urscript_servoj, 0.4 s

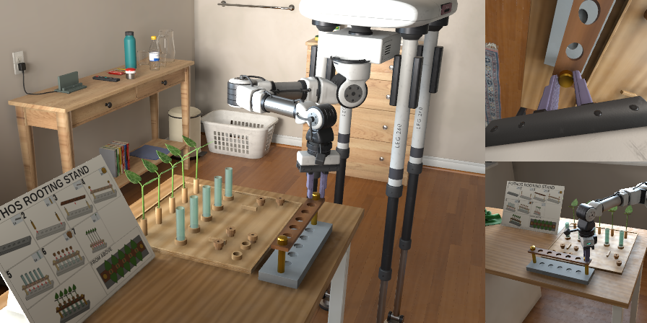R joints 49 91 -88 123 92 -91 -147, 638 85 122, 0 0 -100, 65 -76 0, 24. Torso joints 650. Base. Camera 2021 689 775, -80 -49 -35, -53 85 2
servoj([0.8612, 1.5828, -1.5341, 2.1439, 1.5976, -1.5933, -2.5597])
rq_move(200)
set_torso([0.650])
set_base([0.000, 0.000, 0.0000])

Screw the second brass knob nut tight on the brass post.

servoj([0.8596, 1.5997, -1.5407, 2.1458, 1.6072, -1.5814, -1.6789])
rq_move(255)
set_torso([0.649])
set_base([0.000, 0.000, 0.0001])
